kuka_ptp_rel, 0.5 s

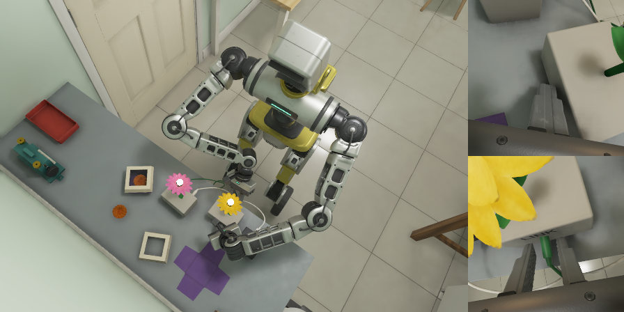R joints 68 16 -114 117 -161 81 125, 357 9 46, 58 16 -80, -4 -97 -23, 28. L joints 59 15 -73 56 -83 77 -88, 473 10 41, -29 -50 -82, -86 50 0, 0. Torso joints 460. Base. Camera 712 135 1338, -37 -17 -91, -55 83 7

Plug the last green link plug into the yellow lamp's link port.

R: PTP_REL {A1 1.07, A2 1.04, A3 0.71, A4 5.02, A5 1.05, A6 3.56, A7 0.01}
R: GRIP(27.3)
L: PTP_REL {A1 1.27, A2 0.07, A3 0.45, A4 -0.47, A5 0.56, A6 1.32, A7 -0.02}
